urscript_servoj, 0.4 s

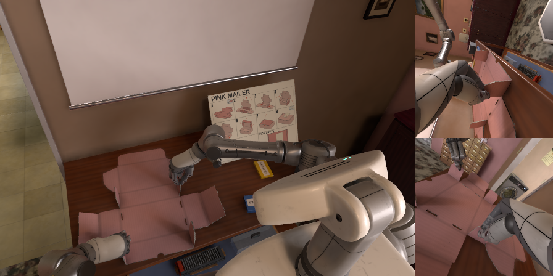R joints 59 31 -64 91 80 -50 -22, 639 40 824, 1 8 -100, 12 99 8, 0, tips 18 45 134, 18 57 135, 7 48 75, -10 43 67. L joints 0 79 -32 132 88 -20 -83, 464 291 825, 63 -19 -76, 14 98 -12, 0, tips 18 -46 134, 18 -58 135, 7 -47 75, -11 -44 66. Torso joints 710. Base. Camera -63 258 1745, 67 -30 -68, -36 -93 6
servoj([1.0251, 0.5453, -1.1187, 1.5865, 1.3946, -0.8723, -0.3801]) # right
rq_move(255) # right
set_thumb([0.018, 0.045, 0.134]) # right
set_index([0.018, 0.057, 0.135]) # right
set_middle([0.007, 0.048, 0.075]) # right
set_ring([-0.010, 0.043, 0.067]) # right
servoj([-0.0013, 1.3762, -0.5515, 2.3073, 1.5420, -0.3546, -1.4428]) # left
rq_move(255) # left
set_thumb([0.018, -0.046, 0.134]) # left
set_index([0.018, -0.058, 0.135]) # left
set_middle([0.007, -0.047, 0.075]) # left
set_ring([-0.011, -0.044, 0.066]) # left
set_torso([0.710])
set_base([0.000, 0.000, 0.0000])

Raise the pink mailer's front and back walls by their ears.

servoj([1.0058, 0.5759, -1.1182, 1.6316, 1.3552, -0.8628, -0.3225]) # right
set_thumb([0.023, 0.082, 0.112]) # right
set_index([0.026, 0.022, 0.112]) # right
set_middle([0.007, 0.048, 0.071]) # right
set_ring([-0.010, 0.044, 0.062]) # right
servoj([0.0673, 1.3506, -0.5599, 2.2708, 1.6586, -0.4333, -1.5577]) # left
set_thumb([0.023, -0.083, 0.112]) # left
set_index([0.026, -0.021, 0.112]) # left
set_middle([0.007, -0.047, 0.071]) # left
set_ring([-0.011, -0.045, 0.062]) # left
set_base([0.000, 0.000, -0.0005])
